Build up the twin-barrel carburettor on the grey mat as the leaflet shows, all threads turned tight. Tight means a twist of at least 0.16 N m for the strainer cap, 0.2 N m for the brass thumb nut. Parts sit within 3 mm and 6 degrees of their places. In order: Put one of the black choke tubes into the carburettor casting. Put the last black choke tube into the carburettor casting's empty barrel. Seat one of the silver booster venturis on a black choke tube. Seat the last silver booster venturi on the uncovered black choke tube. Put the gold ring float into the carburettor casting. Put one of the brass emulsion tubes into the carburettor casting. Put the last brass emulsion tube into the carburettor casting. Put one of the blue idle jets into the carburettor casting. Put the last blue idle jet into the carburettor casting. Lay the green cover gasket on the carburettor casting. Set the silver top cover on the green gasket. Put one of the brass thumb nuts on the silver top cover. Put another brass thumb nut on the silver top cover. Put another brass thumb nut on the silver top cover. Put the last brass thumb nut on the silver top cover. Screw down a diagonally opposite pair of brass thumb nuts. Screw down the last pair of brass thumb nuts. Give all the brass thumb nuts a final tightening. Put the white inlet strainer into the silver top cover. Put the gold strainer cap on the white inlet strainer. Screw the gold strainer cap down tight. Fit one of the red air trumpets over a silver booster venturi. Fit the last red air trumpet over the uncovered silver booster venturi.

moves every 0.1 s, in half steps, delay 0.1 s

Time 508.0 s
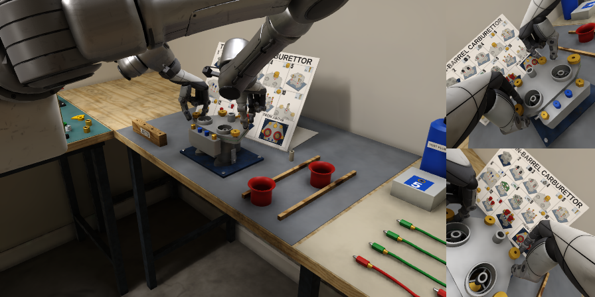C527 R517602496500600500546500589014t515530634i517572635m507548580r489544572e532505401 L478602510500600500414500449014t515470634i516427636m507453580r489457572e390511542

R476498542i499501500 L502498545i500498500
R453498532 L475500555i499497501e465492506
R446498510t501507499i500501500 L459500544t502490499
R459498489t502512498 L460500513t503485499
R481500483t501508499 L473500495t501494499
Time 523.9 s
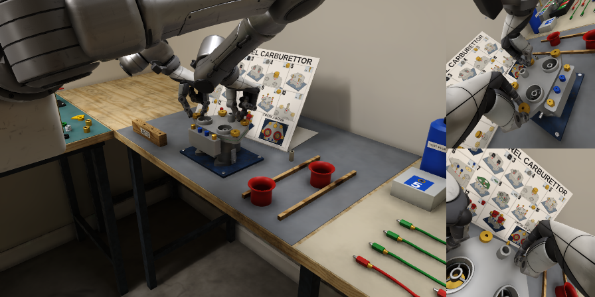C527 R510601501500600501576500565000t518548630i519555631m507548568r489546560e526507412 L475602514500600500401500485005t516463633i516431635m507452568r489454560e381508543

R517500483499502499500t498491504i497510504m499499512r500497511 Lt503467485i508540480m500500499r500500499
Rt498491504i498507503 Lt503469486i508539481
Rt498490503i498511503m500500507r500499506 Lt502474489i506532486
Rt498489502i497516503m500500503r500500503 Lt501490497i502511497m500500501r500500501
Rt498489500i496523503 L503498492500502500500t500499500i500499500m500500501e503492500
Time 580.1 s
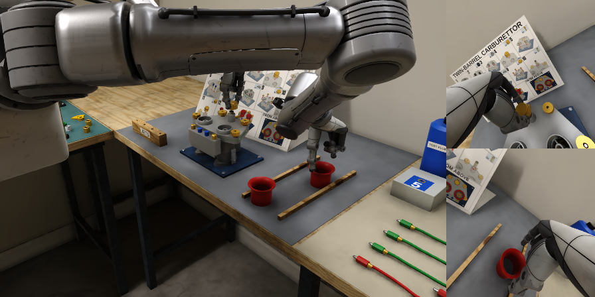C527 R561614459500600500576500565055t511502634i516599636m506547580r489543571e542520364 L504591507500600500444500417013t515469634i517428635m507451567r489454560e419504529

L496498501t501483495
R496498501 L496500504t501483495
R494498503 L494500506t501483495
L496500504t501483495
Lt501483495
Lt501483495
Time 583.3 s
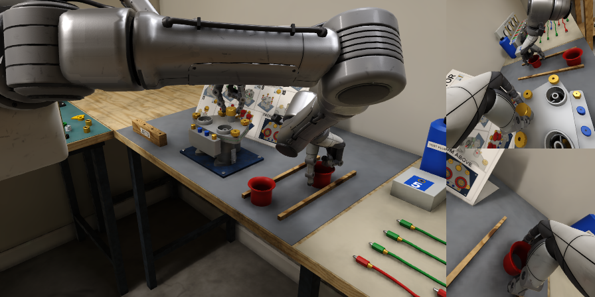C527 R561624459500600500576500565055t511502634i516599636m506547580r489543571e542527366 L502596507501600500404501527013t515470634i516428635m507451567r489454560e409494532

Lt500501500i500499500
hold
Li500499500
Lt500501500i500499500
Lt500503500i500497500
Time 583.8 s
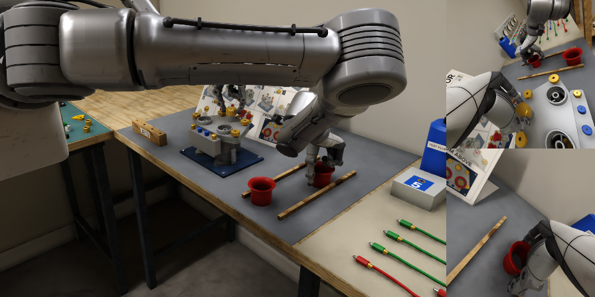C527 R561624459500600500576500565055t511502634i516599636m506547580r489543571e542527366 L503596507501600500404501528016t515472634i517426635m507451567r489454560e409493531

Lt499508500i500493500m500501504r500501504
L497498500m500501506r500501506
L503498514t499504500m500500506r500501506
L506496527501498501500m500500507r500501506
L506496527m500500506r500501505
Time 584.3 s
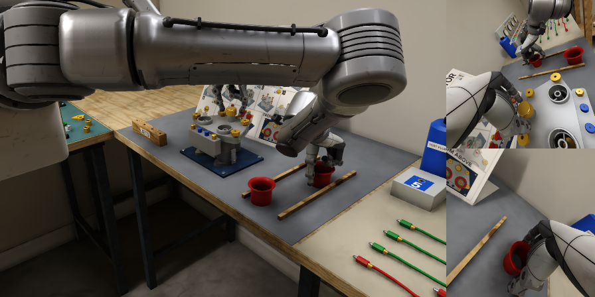C527 R561624459500600500576500565055t511502634i516599636m506547580r489543571e542527366 L503596509501600500404501528027t514479634i517419635m507452573r489455566e410493531

L507496521500500500500m500501505r500501504
L503498511
hold
hold
hold
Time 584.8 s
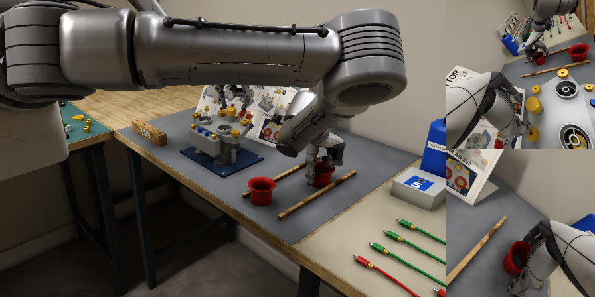C527 R561624459500600500576500565055t511502634i516599636m506547580r489543571e542527366 L505596514500600500404500528027t514479634i517419635m507453580r489456571e413490528

hold
hold
L497500497
hold
L497498497
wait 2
Lt500498500i499501500
Lt501495500i500504500
Li500504500
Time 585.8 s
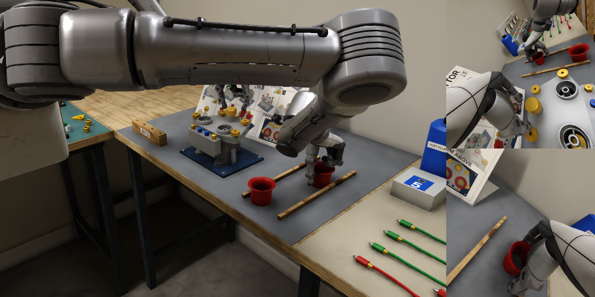C527 R561624459500600500576500565055t511502634i516599636m506547580r489543571e542527366 L505596513500600500404500528026t514479634i516419635m507453580r489456571e413490528

Lt501496500i500504500
Lt501497500i500504500
L494498500t500496499i500505499
L486498503t501481495i502519495m500500498r500500497
L479500498t500500501i500501500m500500501r500501500
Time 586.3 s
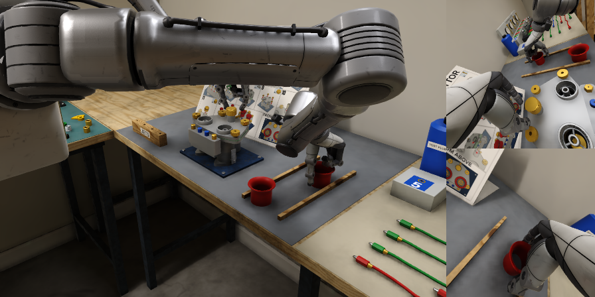C527 R561624459500600500576500565055t511502634i516599636m506547580r489543571e542527366 L505596513500600500404500528017t515472634i517426635m507453580r489456571e413490528

L470502463t500491498i501508498m500500499r500500499
L469500430t498509502i498491503m500500501r500500502
L485500426i500498501
L502500453t498508502i501505500r500500501
L522498479
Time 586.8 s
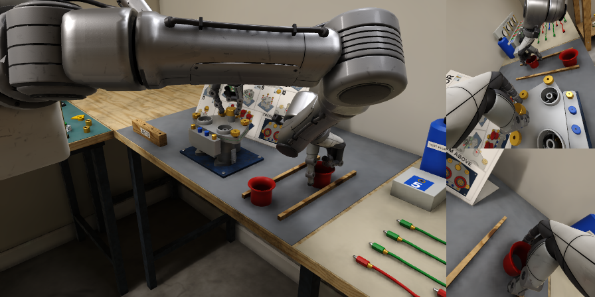C527 R561625460500600500576500565055t511502634i516599636m506547580r489543571e542527366 L500596504500600500404500527014t515469634i516424636m507453579r489457571e406495534

L531502498499500501500t500501500
L532502536
L525498567
L507496574
L484498541t502488499
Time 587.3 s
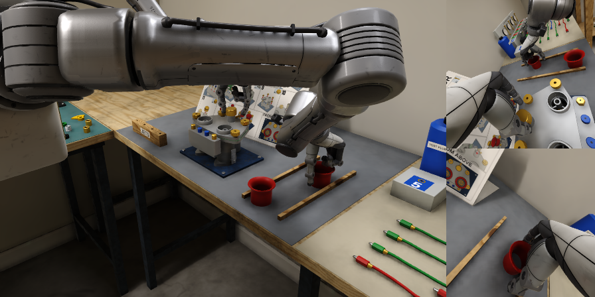C527 R561624459500600500576500565055t511502634i516599636m506547580r489543571e542527366 L506596505499600499404499527028t513483635i516425636m507453580r489457571e415491528

L460498516t501496500
L449496496t500499500
R494494497500500500500 L454498464t500501500
L472500436
L497502431i502511499
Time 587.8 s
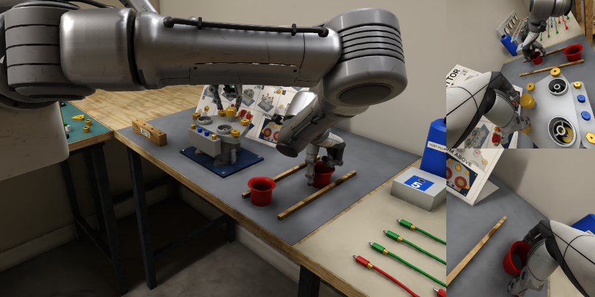C527 R561624459500600500576500565055t511502634i516599636m506547580r489543571e542527366 L500596512500600500404500527018t515472634i515422636m507453580r489457571e405492533

L521500455i503518498
L540500478i502510498
L545500498i500501500
L537502533i499498501
L524498566
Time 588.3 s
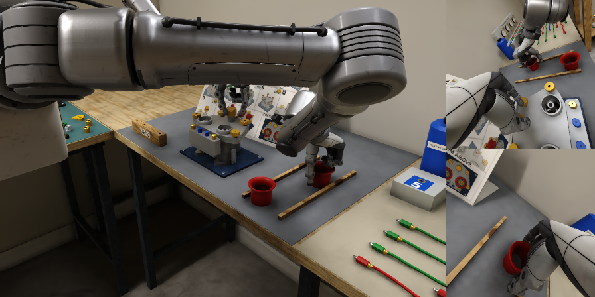C527 R561624459500600500576500565055t511502634i516599636m506547580r489543571e542527366 L505597501499600499404500527017t514474634i517429635m507453580r489457571e412495530

L502498578t502489499i500499500
L479502545t503483499
L456500520t501493499
L446496496t500499500
L453496459t500502500e461522526
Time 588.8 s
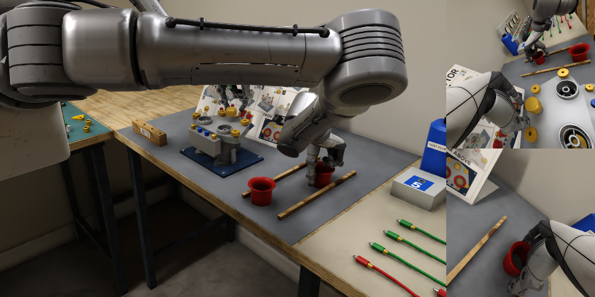C527 R562625460500600500576500565055t511502634i516599636m506547580r489543571e542527366 L504597514500600500404500527014t515470634i517427636m507453580r489457571e411490530

L469498433e481530518
L497502431e511524503
L521500455t500501500i503518498
L540500478i501509498
L547500500i500501500
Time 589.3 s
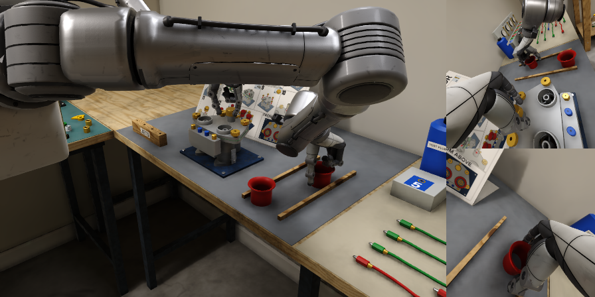C527 R561624459500600500576500565055t511502634i516599636m506547580r489543571e542527366 L500596502500600500404500527016t515472634i517426635m507453580r489457571e407496533

L537502533
L524498566i499498501
L502498578t502489499
L479502545t503483499
L456500517t501493499
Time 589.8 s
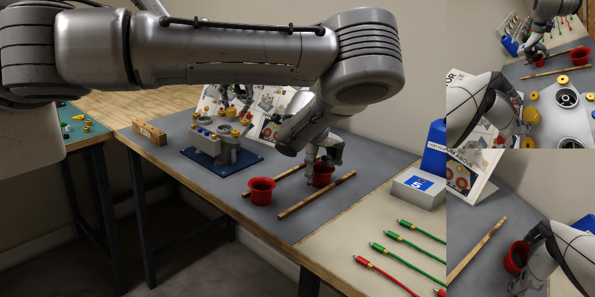C527 R561624459500600500576500566055t511502634i516599636m506547580r489543571e542527366 L507596511500600499404500527020t514477635i516426636m507453580r489457571e416490527

L446496496t500499500
L453496462t500502500
L469498436
L497502431
L521502452t500501500i503519498
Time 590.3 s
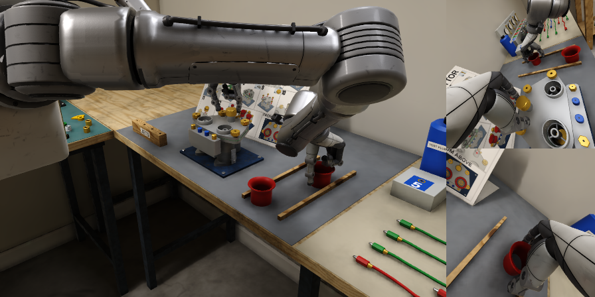C527 R561624459500600500576500565055t511502634i516599636m506547580r489543571e542527366 L498596510501600500404500526022t515471634i514412637m507453580r489457571e404496535

L539500477i502511498
L545500498i500502499
L539500535i500498500
L524498566i499497501
L503498575t502488500
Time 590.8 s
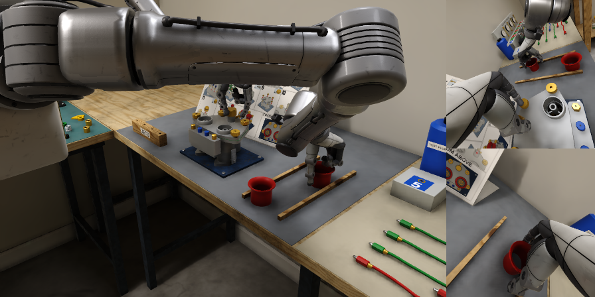C527 R561624459500600500576500565055t511502634i516599636m506547580r489543571e542527366 L506597501499600499404500528020t514478634i517429635m507453580r489457571e414494529

L478502543t503483499
L456500520t501493499
L446494496t500500499
L453496459t500503500
L470500434e480536519
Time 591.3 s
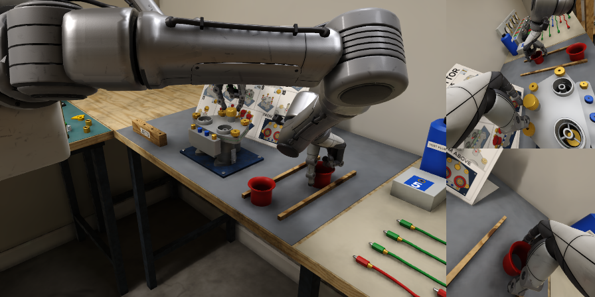C527 R561625459500600500576500565055t511502634i516599636m506547580r489543571e542527366 L501597513500600500404500528014t515470634i516426636m507453580r489457571e407492532

L497502431
L522500454i503518498
L539500477i502511498
L545502498i500502499
L539502535i499498500
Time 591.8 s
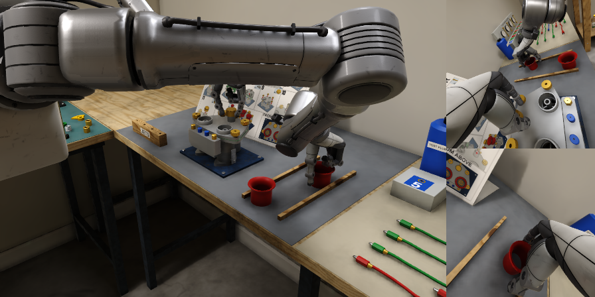C527 R561624459500600500576500565055t511502634i516599636m506547580r489543571e542527366 L503597501500600500404500527015t515473634i517429635m507453580r489457571e409497533

L524498566i499497501
L502498578t502489499
L479502545t503483499
L454500519t501493499
L445494495t500499500
